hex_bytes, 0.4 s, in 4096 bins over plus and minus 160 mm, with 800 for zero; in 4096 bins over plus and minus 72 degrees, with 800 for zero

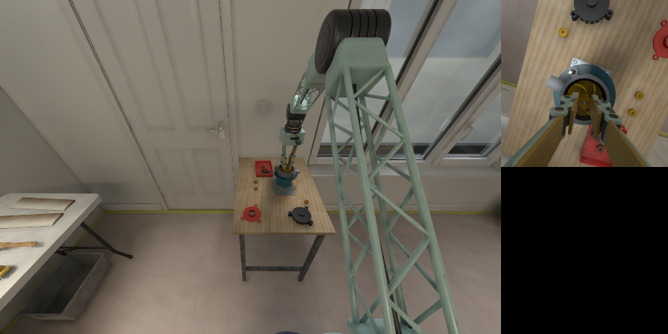R 232 640 849, 0 100 0, -98 0 -18, 24. Base. Camera 830, 0 61 79, 100 0 0

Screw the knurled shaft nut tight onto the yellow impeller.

8008008007FF80180ACBE800800800
